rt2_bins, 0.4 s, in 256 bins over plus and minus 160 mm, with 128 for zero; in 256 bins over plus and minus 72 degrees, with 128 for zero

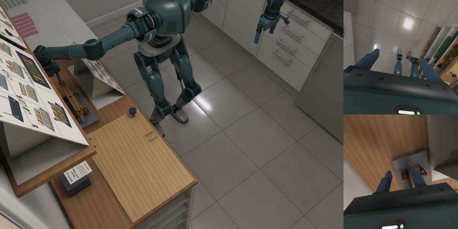R -118 -713 154, 0 0 -100, 18 98 0, 50. L 540 209 391, 0 0 -100, 0 -100 0, 110. Base. Camera 1160 -958 1403, -44 39 -81, 65 76 1

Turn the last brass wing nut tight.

0 150 143 127 128 128 150 139 128 128 128 128 128 128 0 128 128 128
